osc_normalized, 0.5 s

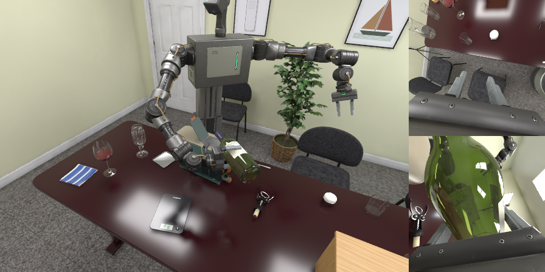R 614 -118 1081, 12 99 -1, 3 0 100, 98. L 579 531 1189, 44 8 -90, -67 -63 -39, 46. Base. Camera 1271 -514 1722, -77 27 -57, 32 95 2

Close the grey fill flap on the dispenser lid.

[-0.060, -0.006, 0.233, 0.049, -0.507, -0.005, -0.61, 0.000, 0.000, 0.000, 0.000, 0.000, 0.000, 0.16, 0.000, 0.000, 0.000]
